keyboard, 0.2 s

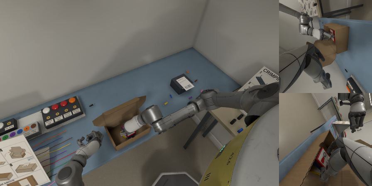R -50 884 408, -23 91 33, -85 -3 -52, 33, tips 14 17 125, 16 83 126, 7 49 68, -12 47 60. L -241 765 322, -42 39 82, -89 0 -46, 30, tips 14 -19 122, 17 -82 124, 6 -47 81, -11 -43 71. Base. Camera 927, 1 79 61, 100 -2 0

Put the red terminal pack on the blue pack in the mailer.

R> x1 thumb 0 -4 1 index 0 4 1
